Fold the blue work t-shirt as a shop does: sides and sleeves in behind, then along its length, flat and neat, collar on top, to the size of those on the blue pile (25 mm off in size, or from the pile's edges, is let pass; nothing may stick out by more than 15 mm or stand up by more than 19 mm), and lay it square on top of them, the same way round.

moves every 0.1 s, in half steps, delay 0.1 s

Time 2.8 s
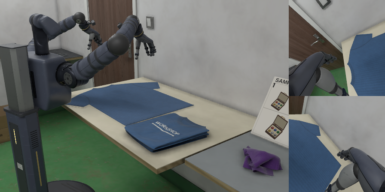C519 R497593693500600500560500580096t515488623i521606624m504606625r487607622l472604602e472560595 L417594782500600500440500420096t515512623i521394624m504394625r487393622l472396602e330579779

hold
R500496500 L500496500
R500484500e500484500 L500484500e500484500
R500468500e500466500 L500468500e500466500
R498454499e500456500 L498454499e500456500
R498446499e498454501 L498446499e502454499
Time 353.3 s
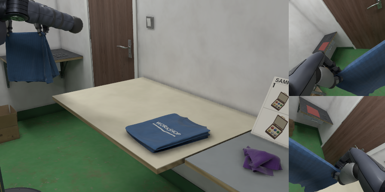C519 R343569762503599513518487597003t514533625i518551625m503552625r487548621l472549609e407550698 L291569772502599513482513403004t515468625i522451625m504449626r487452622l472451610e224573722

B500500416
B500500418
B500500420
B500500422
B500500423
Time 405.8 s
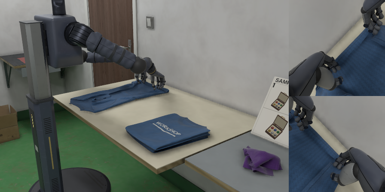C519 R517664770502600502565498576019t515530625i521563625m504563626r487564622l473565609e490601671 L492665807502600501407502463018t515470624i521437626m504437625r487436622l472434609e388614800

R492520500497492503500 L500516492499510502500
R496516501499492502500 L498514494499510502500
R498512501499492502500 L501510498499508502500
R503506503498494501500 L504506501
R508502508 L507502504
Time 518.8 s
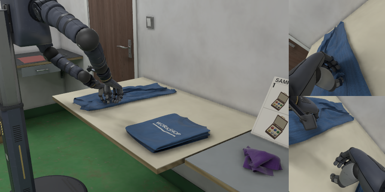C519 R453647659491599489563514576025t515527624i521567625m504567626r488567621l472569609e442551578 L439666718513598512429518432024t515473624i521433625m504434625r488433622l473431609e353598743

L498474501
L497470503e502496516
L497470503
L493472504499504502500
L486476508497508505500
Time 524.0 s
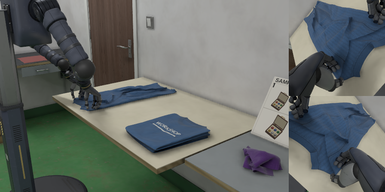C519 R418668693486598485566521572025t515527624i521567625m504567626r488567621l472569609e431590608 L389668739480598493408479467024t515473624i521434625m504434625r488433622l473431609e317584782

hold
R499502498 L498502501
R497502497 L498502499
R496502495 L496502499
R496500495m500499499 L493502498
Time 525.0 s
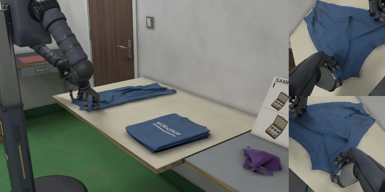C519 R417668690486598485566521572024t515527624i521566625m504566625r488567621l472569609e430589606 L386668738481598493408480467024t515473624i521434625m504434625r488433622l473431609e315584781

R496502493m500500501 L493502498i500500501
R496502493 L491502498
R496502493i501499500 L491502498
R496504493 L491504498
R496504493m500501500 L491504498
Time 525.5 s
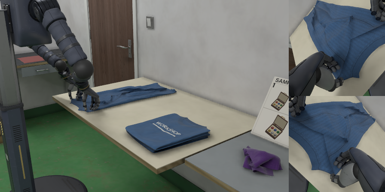C519 R416668689486598485566520572024t515527624i521566625m504566625r488567621l472569609e430589605 L384668738481598493408480467024t515473624i521434626m503434626r488433622l473431609e314584781

R496502493 L491502498m501500500
R496502493 L491502498
R496502493i500501501m499501501 L491502498i501500500
R496502493i499501501 L491502498
R496502493 L493502498
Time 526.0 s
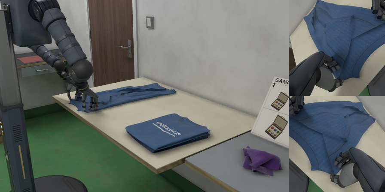C519 R415668687486598485566520572024t515527624i521566626m504567626r488567621l472569609e429589603 L383668737481598494408480467024t515473624i521434626m504434626r488433622l473431609e313584781

R496504495 L495502497i500499499
Ri500501500
Lm499500499
Rm501500500
Ri500501500
Li499500500
hold
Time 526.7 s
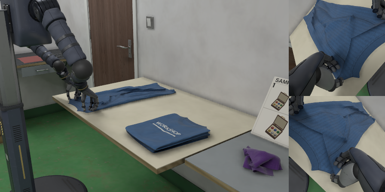C519 R415668687486598485566520572024t515527624i521566626m504566625r488567621l472569609e429589603 L382669737481598493408480467025t515473624i521433625m504434625r488433622l473431609e312584781

R499502498t500497500i500504499m500504499r500503500l500503500 Lt500505501i499495501m500494501r500495500l500495500
R499492498t500494500i500508499m500508499r500506500l500506500 L500492500t500506501i500493501m500492501r499493500l500494500
R499482498t500495500i500509499m500508499 L500480500t500505500i500492501m501492501r499492500
R500474500i500506500m500505500 L501474502r500497500
R501472502i500500501m500500501 L501472502i500499500m501500500
R501474502m500498501 L500472500i500502500m500502500r501502500
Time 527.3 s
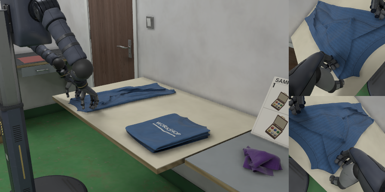C519 R414663686486598485566521572038t515522624i521575625m504574625r488573622l472575609e430588602 L382663737481598493408479467038t515478624i521425626m504425626r487426622l473425609e312582783

R500474500 L500474500r500501500
R506474500502502499500 L504476505499498498500
R517474502503502497500i500499500 L508476512501498496500
R530476502505502495500 L514474521503498495500
R541474505505502495500 L522474529502496493500
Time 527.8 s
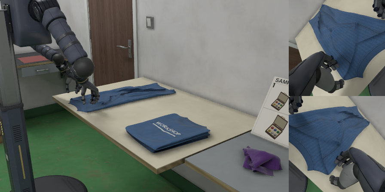C519 R418656687488598487567518572036t515521624i521572626m504572625r488573622l472575609e432585600 L384656740483598494408482466036t515478624i521428626m504428626r487427622l473425609e310580785

R552474507505502495500e526476495 L529474538502496493500e507480517
R558476507505502495500 L532476543502496493500e510478520
R562478508505502496500 L537478546502496493500
R563478510505502496500 L538478548502496493500
R561480512505502495500 L537480544502496493500
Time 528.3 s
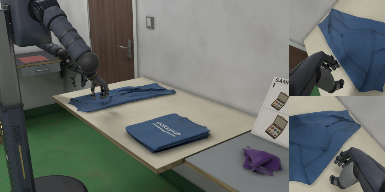C519 R434650689492599492569511571036t515521624i521572626m504572625r488573622l472575609e439579598 L393650751490599495408489462036t515478624i521428626m504428626r487427622l473425609e312575790

R558484513505502495500 L536484542502496493500
R554488514505502495500 L537488538503498495500
R552490515505500495500 L537488536505498495500
R552490517505500495500 L536488534503498495500
R550490517503502497500 L536490534503498495500
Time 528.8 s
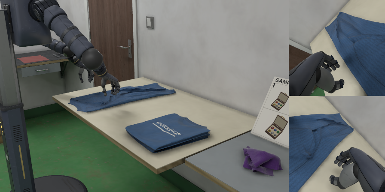C519 R450646694497600496570505571036t515521624i521572626m504572625r488573622l472575609e442576599 L404646762495600498409495459036t515478624i521428626m504428626r487427622l473425609e316573791

R548490518503502497500e516490512 L536490534502498493500e519492507
R549490520505502495500e516490512 L536492534502498493500
R551490519505500495500 L538490533503498495500
R551492519503500497500 L538492533503496495500
R551492521503502497500 L539492535503496495500
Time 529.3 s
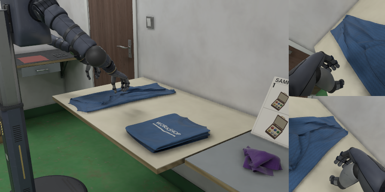C519 R464644699500600500571500570036t515521624i521572626m504572625r488573622l472575609e446574603 L414643772500600500410501457036t515478624i521428626m504428626r487427622l473425609e321572792

R552492523505502495500 L540492533503498495500
R552494525505502495500 L542492534503498495500
R552496525505500496500 L541496535503498495500
R553496527505500496500 L542496534502498493500
R551496528503502495500 L542496534502498493500e529496500
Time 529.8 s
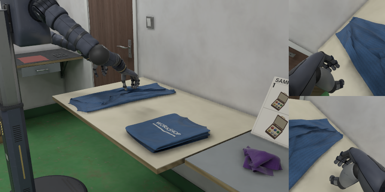C519 R479642706504600504572494569036t515521624i521572626m504572625r488573622l472575609e449574609 L426642781505600503411506455036t515478624i521428626m504428626r487427622l473425609e327572792

R551496528503502495500 L542498534503498495500
R549498528505502495500e513496532 L542498534503498495500
R534498518e510496520 L528498519
L510498506
R499500498
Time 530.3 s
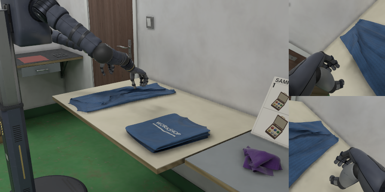C519 R489642712507600506573491568036t515521624i521572626m504572625r488573622l472575609e452573616 L435642788508600504412509454036t515478624i521428626m504428626r487427622l473425609e334571792

hold
L498500501
hold
R501502502
hold
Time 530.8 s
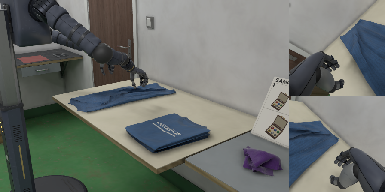C519 R489642712507600506573490568036t515521624i521572626m504572625r488573622l472575609e451573616 L435642788508600504412509454036t515478624i521428626m504428626r487427622l473425609e334571792

hold
hold
B503500500
B513500498
B527500495
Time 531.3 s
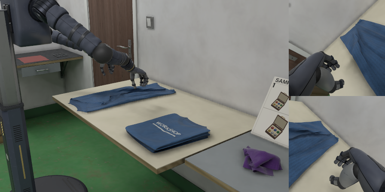C519 R490641712508599507573490568036t515521624i521572626m504572625r488573622l472575609e453574617 L436641788509600505412510454036t515478624i521428626m504428626r487427622l473425609e336571793

B540500493
B550500492
B555499491
B556499490
B552500492
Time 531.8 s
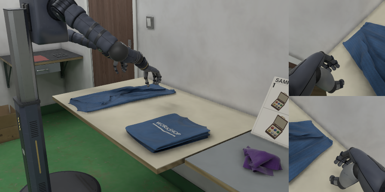C519 R515642724507600506575491565036t515521624i521572626m504572625r488573622l472575609e473574629 L463642801508600504410509457036t515478624i521428626m504428626r487427622l473425609e362571809

B544500495
B532500494
R495498497 B518500496
hold
hold
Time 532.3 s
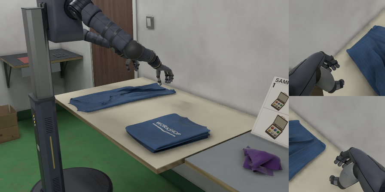C519 R528643730507600506576491564036t515521624i521572626m504572625r488573622l472575609e485574636 L478642809508600504409509458036t515478624i521428626m504428626r487427622l473425609e376571817

hold
hold
hold
hold
hold
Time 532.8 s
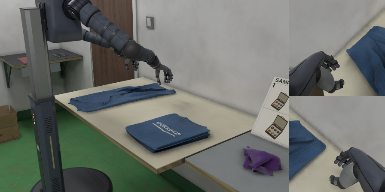C519 R527642730507600506576490565036t515521624i521572626m504572625r488573622l472575609e485574635 L477642808508600504410509458036t515478624i521428626m504428626r487427622l473425609e376571817

hold
hold
hold
Re501504498 Le499504502
Re503508497 Le499508504
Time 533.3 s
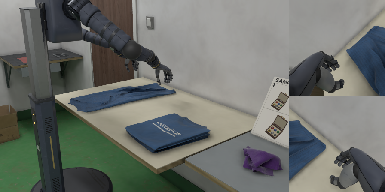C519 R527642730508600506576490565036t515521624i521572626m504572625r488573622l472575609e485574635 L477642808509600504410509458036t515478624i521428626m504428626r487427622l473425609e376571817

R500498500e505510495 L500498500e498510507
Re507512494 Le498512507
Re507516494 Le496514509
R500498500e507518494 L500498500e496516509
Re508520492 Le496520509
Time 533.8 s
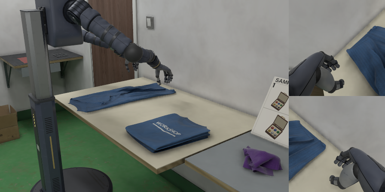C519 R527642730508600506576490565036t515521624i521572626m504572625r488573622l472575609e486578634 L477641808509600504410510458036t515478624i521428626m504428626r487427622l473425609e375575819

Re508522492 L500498500e497522511
Re509524494 Le497522511
Re509524494 Le499522511
R500498500e509524494 Le499524511
Re509524495 Le499524511
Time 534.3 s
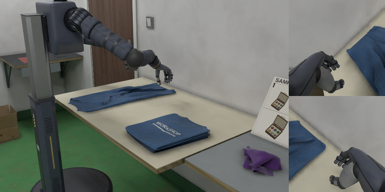C519 R527642729508600506576490564036t515521624i521572626m504572625r488573622l472575609e489585632 L477641808509600504410510458036t515478624i521428626m504428626r487427622l473425609e374582822

Re509526495 Le498524509
Re507526496 Le500524508
Re507524496 Le500524508
R500500500e508524498 Le500524508
Re508524498 L500500500e502524508
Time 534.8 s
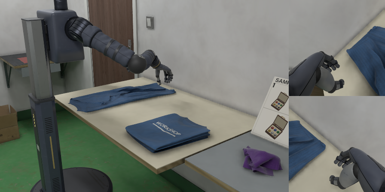C519 R527642729508600506576490565036t515521624i521572626m504572625r488573622l472575609e491592631 L477641808509600504410510458036t515478624i521428626m504428626r487427622l473425609e374589824

Re506522498 Le502520506
Re506518498 L500500500e502516506
Re504514499 Le501514504
Re504514499 L500502500e501514502
R500502500 Le501510502
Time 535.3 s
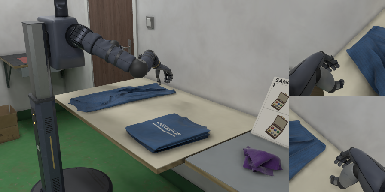C519 R527642730508600506576490565036t515521624i521572626m504572625r488573622l472575609e492596630 L477641808509600504410509458036t515478624i521428626m504428626r487427622l473425609e374593826

hold
hold
hold
hold
R502504508t500498500i500502500m500502500r500502500l500502500 L506504498t500502500i500498500m500498500r500498500l500498500
R504506515500498500500 L514506498501502502500
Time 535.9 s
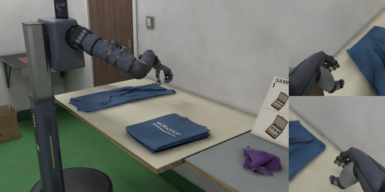C519 R527642730508600506576490565036t515521624i521572626m504573625r488573622l472575609e492597631 L477642808509600504410509458036t515479624i521427626m504427626r487427622l473425609e375594826

R507506519498496501500 L520508499499504502500t500502500
R510506520499496502500 L522508498
R508508523499494502500 L524508498500504500500
R509508525 L524508498501504502500
R510508528498496501500 L526508497499504502500
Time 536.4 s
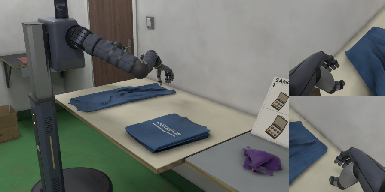C519 R529644736506600505573492568040t515520624i521574626m504574625r488575622l472577609e494598637 L483644807507600503408507461040t515480624i521426626m504426626r487425622l473424609e381595824

R512510528498494501500 L530510496499506502500
R512510530499494502500 L532510497
R510510530499494502500 L531510498501504502500
R511510532499494502500 L530510496501506502500
R513510532498494501500 L532510495500506500500
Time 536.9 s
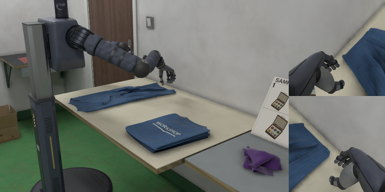C519 R533647744504600503569495572040t515520624i521574626m504574625r488575622l472577609e495599646 L492647806504600502406505466040t515480624i521426626m504426626r487425622l473424609e389596821

R513510532498494501500 L532512497499504502500
R513510532501494502500 L532512497499504502500
R513510532501494502500 L534510495501506502500
R510510530498494501500 L532510495501506502500
R510510530498494501500 L530510496498504501500
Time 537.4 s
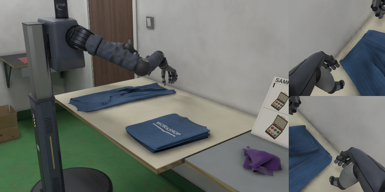C519 R536650753502600502565497576040t515520624i521574626m504574625r488575622l472577609e496600656 L501650805502600501404503471040t515480624i521426626m504426626r487425622l473424609e398596816

R510508528498494501500 L528510496498504501500
R509508526498496501500 L527508499501504502500
R509508526499496502500 L526508497501504502500
R511508524501496502500 L524508498501504502500
R510506520500496500500 L522508498
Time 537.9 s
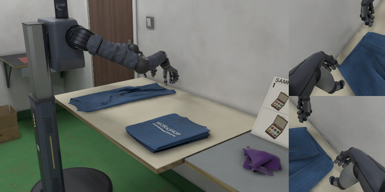C519 R539652761500600501561499579040t515520624i521574626m504574625r488575622l472577609e495599666 L508652805500600500403500475040t515480624i521426626m504426626r487425622l473424609e405596811

R507506517498496501500 L518506499500502500500
R504504515 L515504496498504501500
R503502510500498500500 L508502498
L502500499
hold
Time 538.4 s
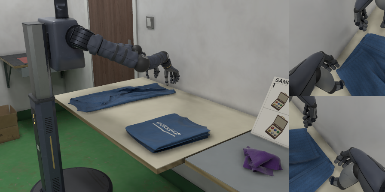C519 R540653764500600500559500581040t515520624i521574626m504574625r488575622l472577609e495599671 L512654804500600500403500477040t515480624i521426626m504426626r487425622l473424609e409596809

hold
hold
R504502505 L507504502
R506506509 L513506503
R508508512 L515508502501500502500
R508510512498500501500 L517510502
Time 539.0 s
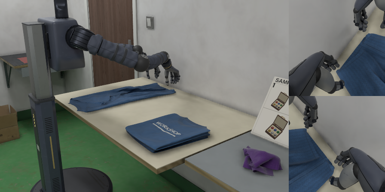C519 R541655766500600500559500581040t515520624i521574626m504574625r488575622l472577609e494599673 L514655805499600500403499477040t515480624i521426626m504426626r487425622l473424609e411596807

R508512514 L518510503
R510514514498500501500 L518512503501500502500
R510514514 L518514503
R509516512499500502500 L517516502
R507518511 L515518502499500502500
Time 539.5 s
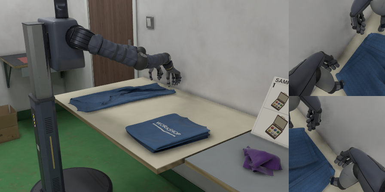C519 R544659769498600498559503581040t515520624i521574626m504574625r488575622l472577609e492598681 L519659806498600500403498477040t515480624i521426626m504426626r487425622l473424609e417596801

R505518511498500501500 L513520503
R507518511 L513518501
R506518509 L511518501501500502500
R504518505498502501500 L509520502
R501520504 L506518500
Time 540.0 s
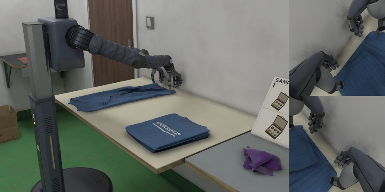C519 R545664772497600497560504580040t515520624i521574626m504574625r488575622l472577609e489598689 L522664806496600499403496477040t515480624i521426626m504426626r487425622l473424609e423596793

R501518504 L502518499501498502500
R501518502498500501500 L502516501
R500516500 L502514501
R501512502 L500512500
L500508500498500501500
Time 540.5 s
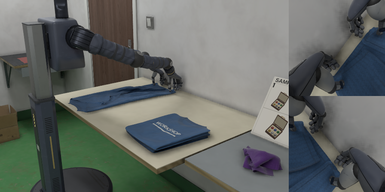C519 R546669772497600496560506580040t515520624i521574626m504574625r488575622l472577609e487598694 L523668806495600499403495476040t515480624i521426626m504426626r487425622l473424609e426596788

R500500500 L499502498
hold
hold
hold
R500502500 L500502500
R500504500 L500504500
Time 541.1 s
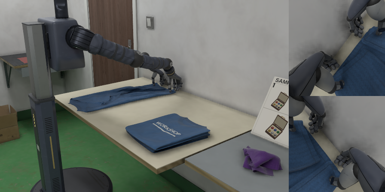C519 R546669772497600496560505580040t515520624i521574626m504574625r488575622l472577609e487598694 L522669806494600498403494476040t515480624i521426626m504426626r487425622l473424609e427596787

R500504500 L500504500
R500504500 L498506501
R498504501
R498504501 L500504500
R499504498 L500504500
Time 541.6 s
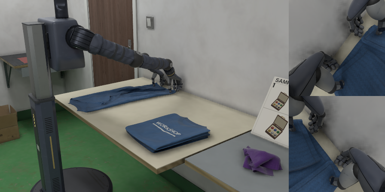C519 R546670772497600496560505580040t515520624i521574626m504574625r488575622l472577609e486598695 L522670806495600498403494476040t515480624i521426626m504426626r487425622l473424609e427596786

R499506498
Lt500501500
Rt501499500 Li501500499
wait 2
Ri500499500m500499500r500499500l500499500 Lm500501500r500501500
Rt500504500i500495500m500495500r500495500l500494500 L498504501t500496501i500503501m500505500r500505500l500504500
R499506496499500502500 L496504499501500502500
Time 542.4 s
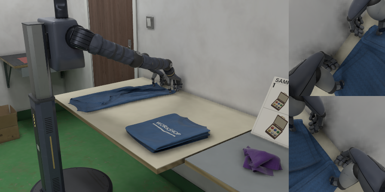C519 R546670772497600496560505580039t515519624i521574625m504574625r488574622l472576609e486598695 L522670806495600499403494476040t515480624i522426625m504426625r487425622l473424609e427596786

R496506493497500503500t500504500i500495500m500495500r500495500l500494500 L494504500t500496500i499504500m500505500r500505500l500504500
R496506493t500504500i500494500m500495500r500495500l500495500 L494506500501500502500t500494500i500506500m500505500r500505500l500504500
R496506495t500504500i500494500m500495500r500495500l500495500 L494506500499500502500t500494500i500506500m500505500r500505500l500504500
R496506493496500501500i500494500m500495500r500495500l501495500 L494506500499500502500t500495500m500505500r500505500l500505500
R496506493t500504500i500494500m500495500r500495500l501495500 L494508500t500494500i500506500m500505500r500505500l500505500
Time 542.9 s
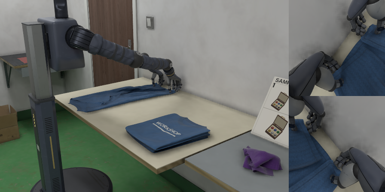C519 R545670771496600495560507580026t514525624i521566626m504566625r488566622l472567609e487599693 L521670806493600498403493476025t515474625i521433626m504434626r487434622l472430609e426597788

R498508492t500504500i500494500m500495500r500495500l500495500 L494508500499500502500t500494500i500506500m500506500r500505500l500506500
R498508492497500503500i500494500m500495500r500495500l500495500 L494506500499500504500t500494500i500506500m500506500r500505500l500506500
R496508493t500504501i500493500m500494500r500495500l500495500 L494506500t500493500i500507500m500506500r500505500l500506500
R496506493t500504501i500493500m500494500r500495500l500495500 L494506500501500502500t500493499i500507499m500506499r500505500l500506500
R496506493496500501500t500504500i500493499m500494499r500495500l500495500 L492506500t501493499i500507499m500506499r500505500l500506500
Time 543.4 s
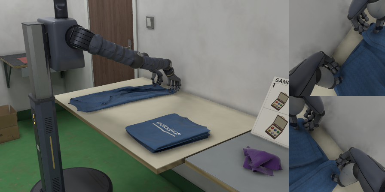C519 R543670770495600493560509580012t515531624i521558626m504558626r488558622l472560609e487599691 L519670805491600498403491476011t515467625i521440626m504442626r487441622l472439610e424597790

R498508492497500503500t500506499i500493499m500494499r500495500l500495500 L492506500499500502500t500493499i500507499m500506499r500505500l500506500
R498508492t500506500i500493499m500494500r500495500l500495500 L494506500m500505500r500505500l500506500
Ri500493499r500495500l500495500 L496506501501500502500t500494500i499506500m500505500r500505500l501506500
R498508494498500501500t500501500i500492498m500494500r500495500l500495500 L496508501501500502500t501498499i499507499m500506499r500506500l501506500
Rt501508498m500496498r500495500 Li499508498m500506499r500505500
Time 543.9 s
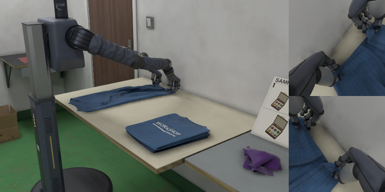C519 R543670769494599492559510580004t515534626i522554627m504553627r488551622l472552609e488600690 L518670805490599498403490476001t514463625i521445627m504448626r487449622l472448610e423597791

Rt501516495i499489496m500494497 L499508502t501491497m500504498
Rt502524492i498487495m501493496 L499506502t502482495i499508497m500504498
R501508498t502525491i498486494 Lt503475492i499511496m500505497
Lt503475491i499512495
L499508502m501507496
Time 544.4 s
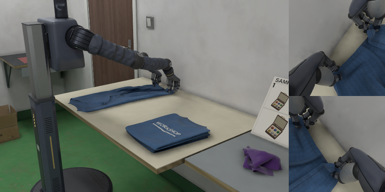C519 R543670769494599491559511580002t515534625i523552626m504552627r488547622l472549609e488600690 L518670805489599498403489476000t515462625i521447626m503449626r487453622l473452610e423598791

Rm500492496
hold
hold
hold
R499498498 L499498502
R499488498 L498488501500500500500
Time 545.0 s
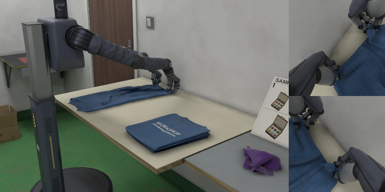C519 R542669769494599491559511580002t515535625i524551626m504552627r488547622l472549609e488600689 L518669805489599498403489476000t515461625i522447626m504449626r487453622l473452610e423598792

R499482496502500499500 L498480501499500498500
R497476497i496487495 L498474499
R497476497501500498500 L496474499501500498500
R498474499 L495476497
R497476497i496487495 L498478499
